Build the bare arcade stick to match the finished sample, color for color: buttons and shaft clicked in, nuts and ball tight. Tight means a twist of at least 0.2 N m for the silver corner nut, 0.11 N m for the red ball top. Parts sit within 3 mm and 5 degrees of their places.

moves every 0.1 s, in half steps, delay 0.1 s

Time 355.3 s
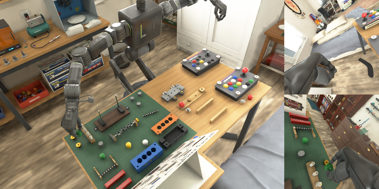C545 R398711402500600500477500403012t515527624i515565625m506544567r491540560l479540554e394666503 L625684617500600500416500554000t512456621i524452625m507447626r490458561l478460555e587674698

R590464527501482498500
R592470528501482498500
R593474531500482500500m500501499r500502499l500501499
R593478534500484500500e498490499
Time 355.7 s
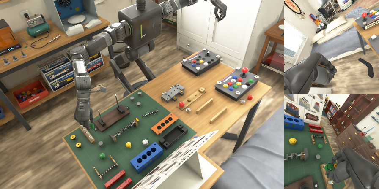C545 R416704407500600500490500401012t515527624i515565625m506544565r490540558l478541553e392665505 L625685617500600500416500554000t512456621i524452625m507447626r490458561l478460555e587674698

R593480534501484498500
R592482535501482498500
R592488538500482500500
R590490539502482501500
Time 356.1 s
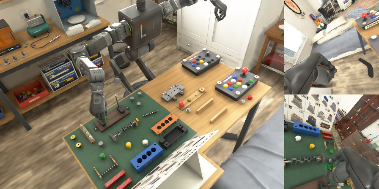C545 R435701414500600500502500400013t515527624i515565625m506545564r490542557l478541552e392664505 L625685617500600500416500554000t512456621i524452625m507447626r490458561l478460555e587674698

R589490540503482499500
R589490543501482498500
R590492546500482500500
R586492548500484500500
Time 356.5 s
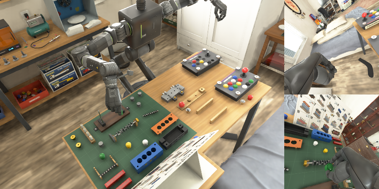C545 R453699423500600500514500401013t515527624i515565625m506545564r490542557l478541552e395664503 L625685617500600500416500554000t512456621i524452625m507447626r490458561l478460555e587674698

R585494550501484498500e518492488
R585496550501482498500
R584496551500482500500t500508498
R581498555500482500500
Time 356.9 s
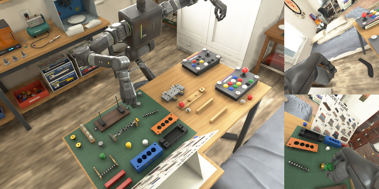C545 R471698433500600500526500403013t515527624i515565625m506545564r490542557l478541552e399663500 L625685617500600500416500554000t512456621i524452625m507447626r490458561l478460555e587674698

R580498556500482500500
R579498558501482498500
R580500561501482498500e533492483
R576500563500482500500
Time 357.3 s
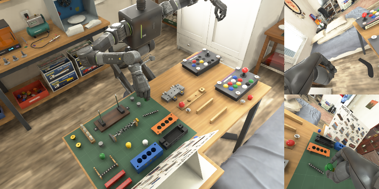C545 R487698444500600500538500408012t515527624i515565625m506545564r490542557l478541552e404663497 L625685617500600500416500554000t512456621i524452625m507447626r490458561l478460555e587674698

R577500564500482500500 Lt501500500
R575502565500484500500
R572504565502484501500
R571502567501482498500e546492485
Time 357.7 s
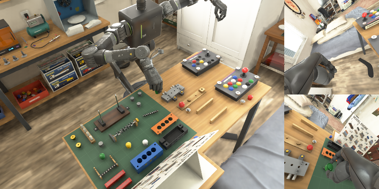C545 R503699457500600500549500413012t515527624i515565625m506545564r490542557l478541552e412662493 L625685617500600500416500554000t512456621i524452625m507447626r490458561l478460555e587674698

R570502569501482498500
R567504569500482500500
R567506572500482500500
R567506572500482500500
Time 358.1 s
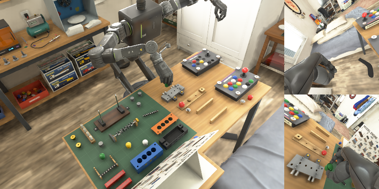C545 R518700471500600500560500420012t515527624i515565625m506545564r490542557l478541552e422660490 L625685617500600500416500554000t512456621i524452625m507447626r490458561l478460555e587674698

R565506572501482498500e559490491
R562506573501484498500e562490494
R562504573500484500500
R561506575500482500500
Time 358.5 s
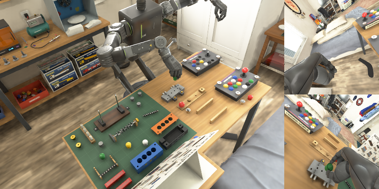C545 R531701486500600500569500427012t515527624i515565625m506545564r490542557l478541552e434659488 L625685617500600500416500554000t512456621i524452625m507447626r490458561l478460555e587674698

R561508575501482498500
R560508576501482498500
R560508576500482500500e575496507
R558508575500484500500e573494510
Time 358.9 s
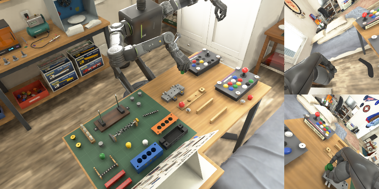C545 R544703502500600500577500437012t515527624i515565625m506545564r490542557l478541552e449660488 L625685617500600500416500554000t512456621i524452625m507447626r490458561l478460555e587674698

R560510576501484498500e575498514
R560510576501482498500
R558512575500482500500
R561510575500482500500 Lt500499501
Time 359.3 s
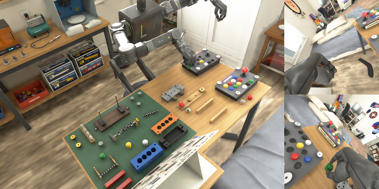C545 R557706517500600500585501447012t515527624i515565625m506545564r490542557l478541552e464660491 L625685617500600500416500554000t512456621i524452625m507447626r490458561l478460555e587674698

R560512572501482498500
R560514569501482498500e570506532
R551512556499484497500
R539510538498484499500
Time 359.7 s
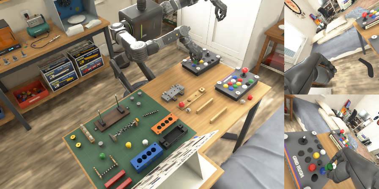C545 R570709532499600501591501458012t515527624i515565625m506545564r490542557l478541552e479662496 L625685617500600500416500554000t512455622i524452625m507446627r490458561l478460555e587674698

R525506524501486498500
Lt501500500
hold
hold
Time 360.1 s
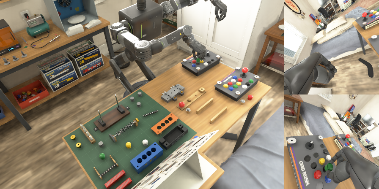C545 R575710536500600501594500465012t515527624i515565625m506545564r490542557l478541552e485663500 L625685617500600500416500554000t512455622i524452625m507446627r490458561l478460555e587674698

R497498501498500499500
hold
hold
Lt501501500
